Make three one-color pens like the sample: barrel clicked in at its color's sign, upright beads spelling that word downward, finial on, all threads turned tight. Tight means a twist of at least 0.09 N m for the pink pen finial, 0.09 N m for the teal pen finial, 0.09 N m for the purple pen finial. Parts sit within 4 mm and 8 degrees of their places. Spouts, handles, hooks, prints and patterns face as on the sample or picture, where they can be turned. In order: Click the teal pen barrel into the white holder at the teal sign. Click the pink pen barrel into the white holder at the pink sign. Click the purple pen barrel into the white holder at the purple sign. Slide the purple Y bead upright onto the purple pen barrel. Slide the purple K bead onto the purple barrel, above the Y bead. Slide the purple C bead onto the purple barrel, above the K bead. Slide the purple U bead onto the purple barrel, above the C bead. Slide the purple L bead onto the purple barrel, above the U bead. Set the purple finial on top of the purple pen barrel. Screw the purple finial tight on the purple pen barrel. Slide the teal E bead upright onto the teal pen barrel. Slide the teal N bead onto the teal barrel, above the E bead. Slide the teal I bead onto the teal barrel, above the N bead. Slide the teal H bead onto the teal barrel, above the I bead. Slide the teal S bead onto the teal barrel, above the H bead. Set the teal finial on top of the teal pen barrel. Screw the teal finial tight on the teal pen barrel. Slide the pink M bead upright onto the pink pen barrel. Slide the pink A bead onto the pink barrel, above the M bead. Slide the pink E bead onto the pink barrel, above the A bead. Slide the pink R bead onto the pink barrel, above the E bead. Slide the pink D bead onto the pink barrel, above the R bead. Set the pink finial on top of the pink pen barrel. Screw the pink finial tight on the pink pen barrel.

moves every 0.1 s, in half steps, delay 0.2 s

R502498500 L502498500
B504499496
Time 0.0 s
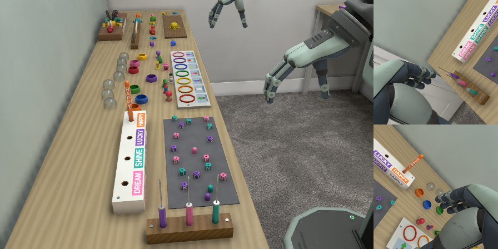C533 R530572491500600500400500505081t513490603i518589604m503590605r489590602e613512526 L547571374501600500600499494081t513510603i518411604m503411605r489410602e617506414

B514498487
B527495475
B538493465
B544492460
B543492461
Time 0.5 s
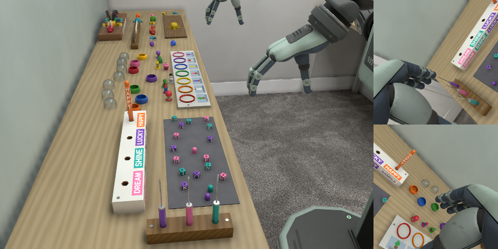C533 R527571499499600500401499510081t513490603i518589604m503590605r489590602e610513529 L538570380500600500599500489081t513510603i518411604m503411605r489410602e610506417

B538492465
L514494497 B527494474
B514498486
hold
hold
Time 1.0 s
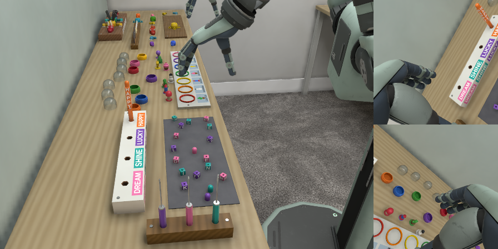C533 R513572522500600500403500522081t513490603i518589604m503590605r489590602e602512541 L509571403501600499597499477081t513510603i518411604m503411605r489410602e587506430

hold
hold
hold
hold
hold
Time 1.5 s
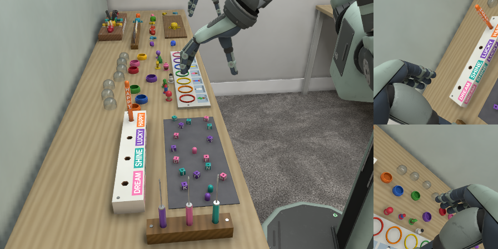C533 R514572521500600500403500522081t513490603i518589604m503590605r489590602e601512542 L510571402501600500597499477081t513510603i518411604m503411605r489410602e586506430

hold
hold
hold
hold
Li499500500m500508500r500503501
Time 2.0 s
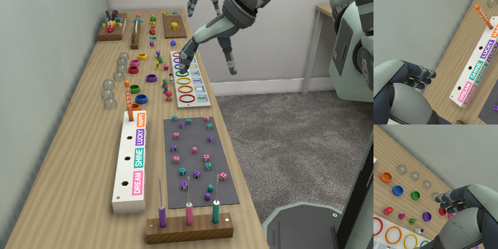C533 R514572521500600500403500522081t513490603i518589604m503590605r489590602e601512542 L510571402501600500597499477081t513510603i518411604m503411605r489410602e586506430

Li497500500m500529494r500520500
Li496500500m501547476r501549484
Li496500500m502543464r502552463
Lm502525466r502535457
hold
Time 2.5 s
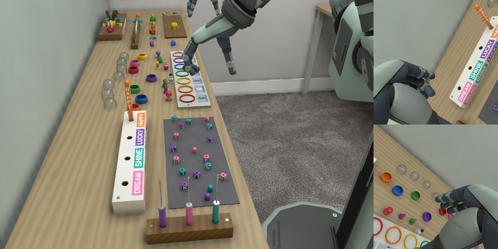C533 R514572521500600500403500522081t513490603i518589604m503590605r489590602e601512542 L510571402501600500597499477068t513510603i515411604m503448593r490445597e586506430

hold
Lm500500495r500500495
L504500498t500498501i500503501r500499496
R504498502 L504504494502498500500t500495501i500506501
R504498504 L507510486504494500500t500491501i500509501
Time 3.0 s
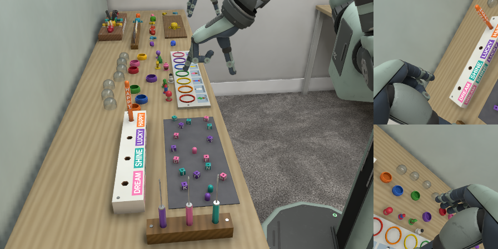C533 R513572521500600500403500522081t513490603i518589604m503590605r489590602e601512542 L510571402501600500597499477060t513511603i513412604m505463564r491467558e586506430

R504498508500502500500 L509522474508488502500t500489501i500510500
R505500512500504500500 L514532463512482503500t500490501i500507499
R507500516500506500500 L516540453514478503500
R507498518500506500500 L519546447516476503500t500495499i500504499
R507498524500506500500 L521548445516474503500t500493499i500506500
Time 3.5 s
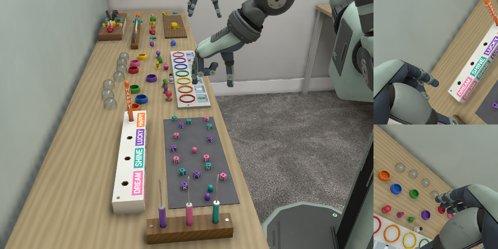C533 R514572523500600500403500524081t513490603i518589604m503590605r489590602e601512542 L512576397499600507599501487040t513498606i513427606m505463562r491466556e584505427

R509498528500506500500 L521548445516474503500t500492499i500509500
R510500535500508500500 L519550447516474505500t500492500i500511500
R510500539500510500500 L518552449518474505500t500491500i500505500
R510498539500510500500 L519556447516474503500t500491500i500505500
R510498539500510500500 L521562445516474503500t500495499i500508498
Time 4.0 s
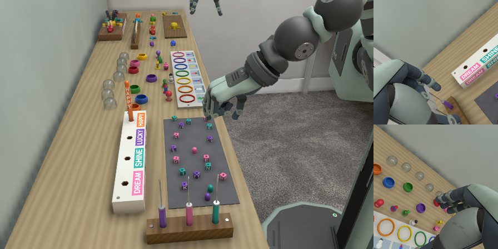C533 R516572531500600500405500530081t513490603i518589604m503590605r489590602e604513545 L516589383493598521599505511025t513488605i513437606m505463562r491466556e579505415

R510498539500510500500 L521566445516476503500t500501500i500501500
R512498541502510500500 L521570445516476503500t499500500i499501500e466532420
R512498541502510500500 L519572447516476505500t500493499i500506499e466538418
R510500539500508502500 L520572449516474505500t502476493i503523492m500500498r500500498
R508500534500508502500 L520572449516474503500t500499500i500499500m500500501r500501500
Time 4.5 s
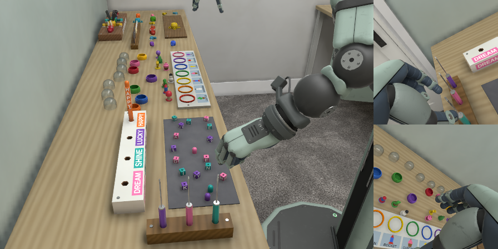C533 R518572541500600500408500539081t513490603i518589604m503590605r489590602e606513548 L520606369485593533594504534018t513483605i513441605m505463562r491466556e572510396

R509500530500506500500 L518572455516476503500m500500501
R509498524500506500500 L510570466516476503500m500500501r500500501
R507498522500506500500 L497564484512478503500
R505500518 L484554507506488502500
R505500516500504500500 L475538525502496502500
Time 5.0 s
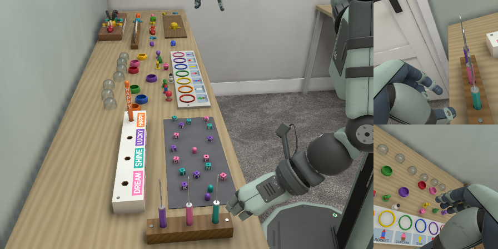C533 R519572549499600500411500545081t513490603i518589604m503590605r489590602e608514551 L523625358474587541584499554014t513479604i513442605m505463563r491467555e567523374

R505500512 L479522527
L489510520
hold
R504498500
L502498500
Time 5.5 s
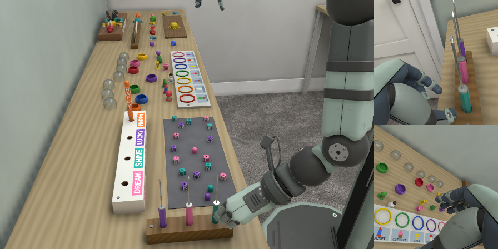C533 R520572552500600500412500547081t513490603i518589604m503590605r489590602e609514552 L518633363472586542582499557016t513481604i513441605m505463562r491466556e563530371

hold
hold
hold
R504498502 L504496500
R506498502
L504496502
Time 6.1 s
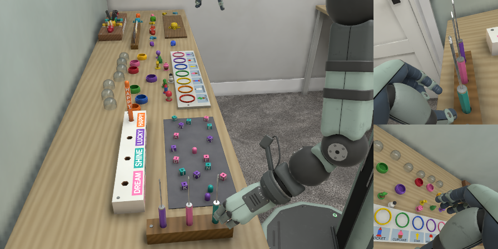C533 R520572552500600500412500547081t513490603i518589604m503590605r489590602e609514552 L518633363472586542582499557016t513481604i513441605m505463562r491466556e563530371

hold
hold
L498502506
L493504512
L489508520
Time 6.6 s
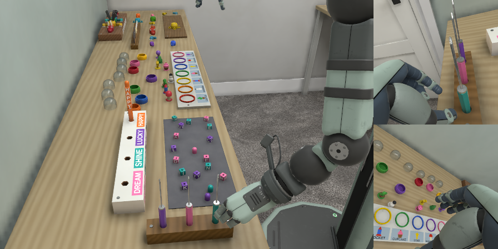C533 R520572552500600500412500547081t513490603i518589604m503590605r489590602e609514552 L518632363472586542582499557016t513481604i513441605m505463562r491466556e563529371

L485508523
L487506521498500498500
L489502518
L498502510500500500500
L502500504
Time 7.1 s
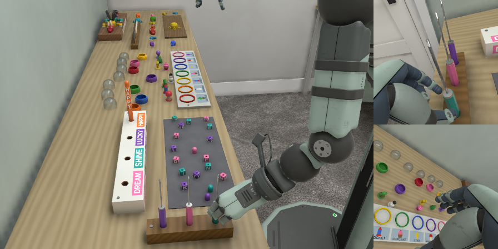C533 R520572552500600500412500547081t513490603i518589604m503590605r489590602e609514552 L515635367472587541582499557016t513481604i513441605m505463562r491466556e560530374

hold
Lt500498500i500501500
Lt500495500i500504500
Lt500495500
L502498500t500495500i500504500
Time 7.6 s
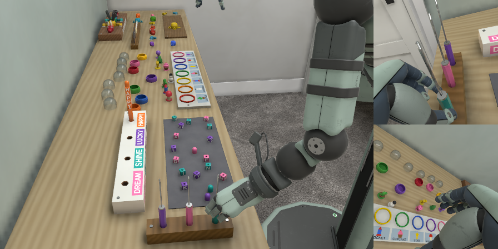C533 R520572552500600500412500547081t513490603i518589604m503590605r489590602e609514552 L514635369472587541582499557015t513480604i513441605m505463562r491466556e559530375

Lt500496500i500505500
Lt500496500
Lt500496500i500505500
Lt500496500i501505500
Lt500496500i501505500
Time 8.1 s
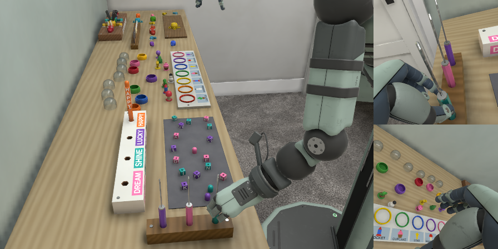C533 R520572552500600500412500547081t513490603i518589604m503590605r489590602e609514552 L514635369472587541582499557006t513474604i513448605m505463562r491466556e559530375

Lt500497499i501504499
Lt501493497i501507497m500500497r500500497
hold
Lt501490498i501508498
Li501508498m500500497r500500498
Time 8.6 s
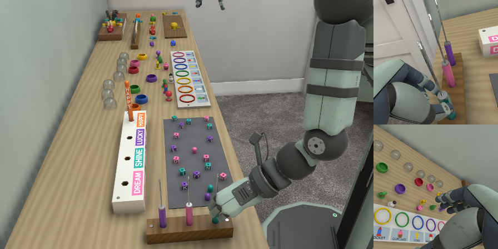C533 R520572552500600500412500547081t513490603i518589604m503590605r489590602e609514552 L514635369472587541582499557003t513472605i514450606m505463562r491466555e559530375

Lr500500498
Li501509497m500500497r500500498
hold
L502496500t500492497m500500497r500499498
L502486500
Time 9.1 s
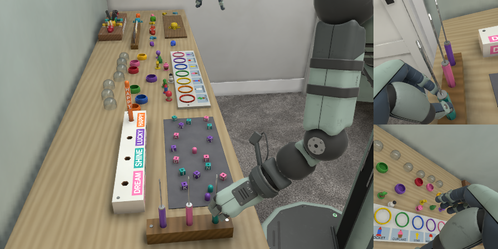C533 R520572552500600500412500547081t513490603i518589604m503590605r489590602e609514552 L514635369472587541582499557002t513471605i513450606m505463557r491466551e559530375

L502472502
L500448508
L495432518r500499499
L484448549
L470476583
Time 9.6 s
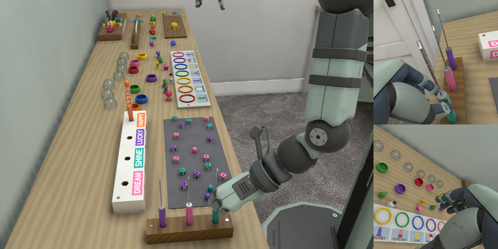C533 R520572552500600500412500547081t513490603i518589604m503590605r489590602e609514552 L514629369472587542582499557002t513471605i513450606m505463555r491465549e561526378

L459494598
L451498598e471500605
L444498591e473508605
L436498585e477514597
L426496575e482520583
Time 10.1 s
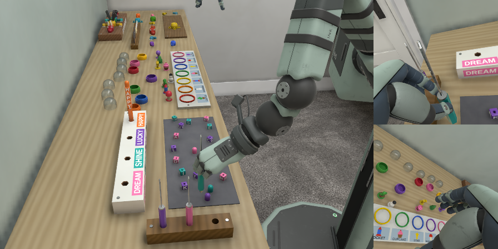C533 R520572552500600500412500547081t513490603i518589604m503590605r489590602e609514552 L506623388473587541582499557002t512471605i513451606m505463555r491464548e559519399

L419498566e483526567
L413498562e481532553
L413498560e478534543
L413498558e476538535
L413500554e473544525
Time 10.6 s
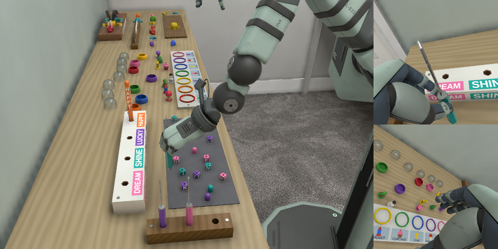C533 R520572552500600500412500547081t513490603i518589604m503590605r489590602e609514552 L486623407473587541582499557002t512471605i513451606m505463555r491464548e554524419

L416504544e469548515
L422504536502500502500t502491498e470548507
L445504523
L467502510
L486498503
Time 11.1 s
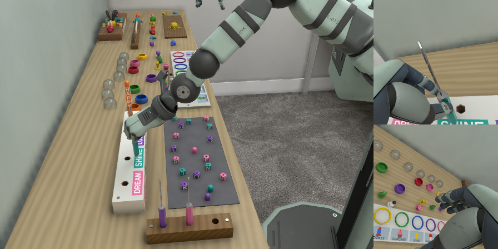C533 R520572552499600500412500547081t513490603i518589604m503590605r489590602e609514552 L463624421473587541582499557002t513471605i513451606m505463555r491464548e547535425

hold
hold
hold
hold
hold
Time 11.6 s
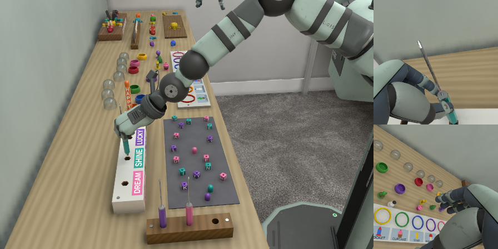C533 R520572552500600500412500547081t513490603i518589604m503590605r489590602e610514552 L458625422473587541582499557002t513471605i513450606m505463555r491464548e546538425

L502500498
L502500496
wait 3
L502500498498502500500
L502504498498506502500
L502506498500508502500
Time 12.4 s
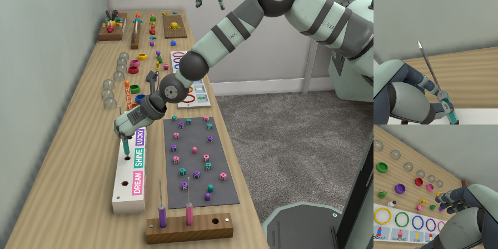C533 R520572552500600500412500547081t513490603i518589604m503590605r489590602e610514552 L458625422473587541582499557002t513471605i513450606m505463555r491464548e546538425

L502510496500506502500
L502512498500504502500
L502518498
L502526500
L502534500
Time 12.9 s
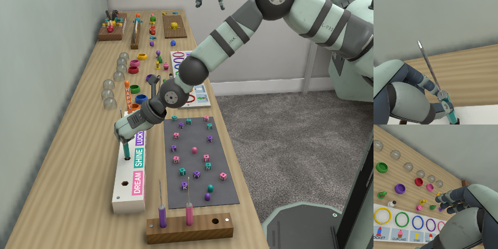C533 R520572552500600500412500547081t513490603i518589604m503590605r489590602e610514552 L458628422474587542585500553002t513471605i513450606m505463555r491464548e544540424

L502532500
L502524498
L502510498
hold
hold
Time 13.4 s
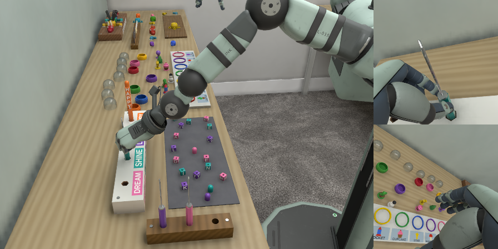C533 R520572552500600500412500547081t513490603i518589604m503590605r489590602e610514552 L458635422474587542585500552002t513471605i513450606m505463555r491464548e542545423

hold
hold
L502504500t501484494i503515494
L504510500t502474488i505524488
L506514500t503469484i506529484
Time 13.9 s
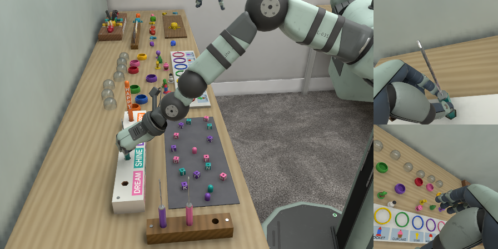C533 R520572552500600500412500547081t513490603i518589604m503590605r489590602e610514552 L458636422474587542585500553002t513471605i513451606m505463555r491464548e542545423

L506518498m500499499r500500499
L506524498i506530484
L506530498m500499499
L508534500
R496500498 L508540500
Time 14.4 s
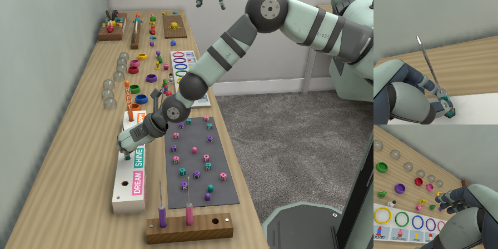C533 R521571552499600500412499547081t513490603i518589604m503590605r489590602e609514552 L458637422472586542585502552000t514469604i514451605m505462554r491464548e541547423

L508544500
L508540500
L508532498
hold
hold
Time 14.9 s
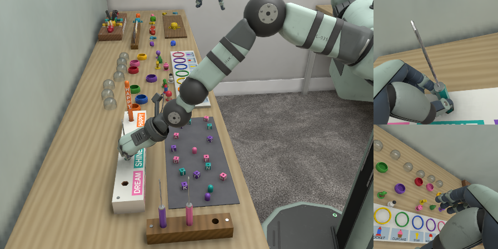C533 R520572552499600500412500547081t513490603i518589604m503590605r489590602e609514552 L458640422471586542585502552000t516468604i513450606m505462553r491464547e541549423

L508528500
L508526500
L506520500
L502510498
L500502498
L498496498
L498496498
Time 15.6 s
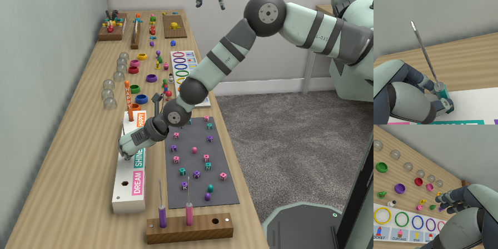C533 R520572552499600500412500547081t513490603i518589604m503590605r489590602e609514552 L458639422472586542585502552000t516468604i513450606m505462553r491464547e541549423

hold
hold
L502498498
hold
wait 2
Lt501482493i503519492
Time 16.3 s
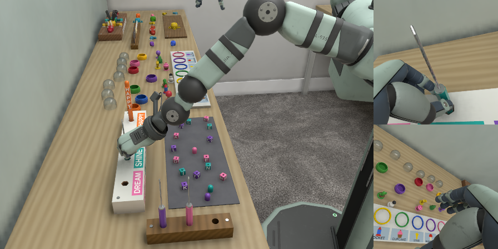C533 R520572552500600500412500547081t513490603i518589604m503590605r489590602e609514552 L458639422474587542585500552000t515469604i513450606m505462553r491464547e541548423

Lt500497499i500504499
Lt500501500i498500500
Li493499500
Lt499500499i497499499
Li499499499
Lt500503499i500496499
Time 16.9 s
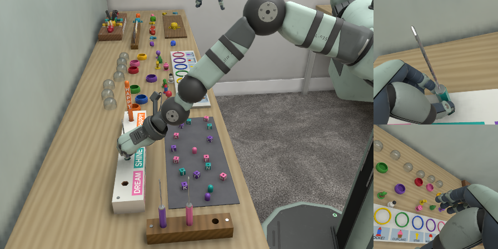C533 R520572552500600500412500547081t513490603i518589604m503590605r489590602e609514552 L458639422473587542585501553004t515472605i514449606m505462553r491464547e541548423

Lt499507500i500492499m500500502r500501503
Lt498510500m500502504r500501504
Lt498506501m500501503r500501505
Li500499500m500501506r500501505
Lm500500505r500501504
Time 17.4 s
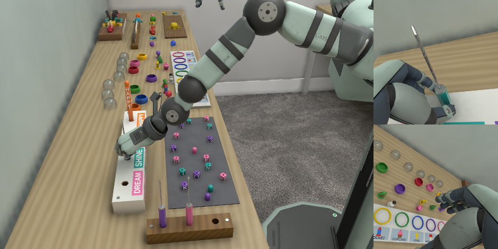C533 R520572552500600500412500547081t513490603i518589604m503590605r489590602e609514552 L458639422474587542585500553013t514478604i513442605m505462555r491465550e541548423

Lm500500505
Lm500500502
Lm500500501
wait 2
L502486498
L508474496
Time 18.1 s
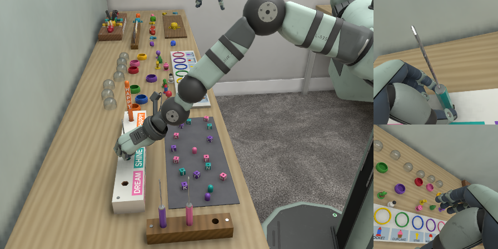C533 R520572552500600500412500547081t513490603i518589604m503590605r489590602e609514552 L458639422474587542585500553016t513481605i513441605m505464562r491466555e541548423

L529462487
L555458483
L583466488
L600482497
L605492489
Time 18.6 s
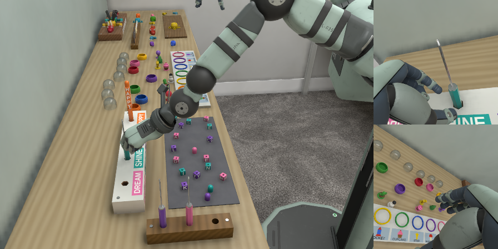C533 R520572552500600500412500547081t513490603i518589604m503590605r489590602e609514552 L465631419473587542585501553016t513481605i513441605m505464562r491466555e544540423

L601496473e524464499
L594498452500498498500
L587498436
L583498428
L584498426
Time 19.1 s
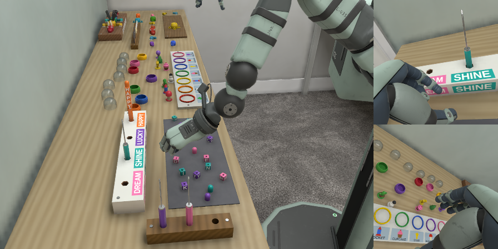C533 R520572552500600500412500547081t513490603i518589604m503590605r489590602e609514552 L491629412473587541584501554016t513481605i513441605m505464562r491466555e552527423

L582498426500498500500
L578498422
L562498413500498498500
L545498404
L521498397
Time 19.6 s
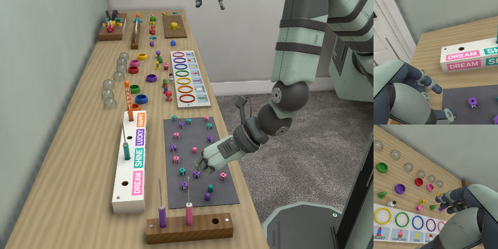C533 R520572552500600500412500547081t513490603i518589604m503590605r489590602e609514552 L512628393472587542584500555016t513481605i513441605m505464562r491466555e555523401

L501498394500498500500
L487498393
L479500401498498498500
L463510436
L451522474
